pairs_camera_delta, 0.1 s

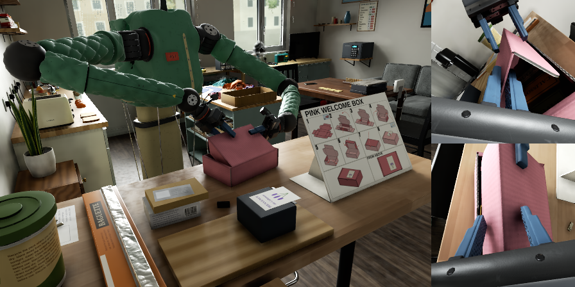R 45 -29 1172, 69 60 41, 64 -22 -74, 51. L 142 -39 1208, -80 26 -54, -24 70 68, 8. Base. Camera 526, -5 -93 -36

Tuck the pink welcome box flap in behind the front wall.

R: position x=+0 y=+7 z=+4 rotation rx=-2.8 ry=+1.0 rz=-2.4 grip=-2 | L: position x=-3 y=+4 z=+4 rotation rx=-2.6 ry=+0.7 rz=-1.5 grip=-2 | base forward=+0 left=+0 turn_left=+0.0
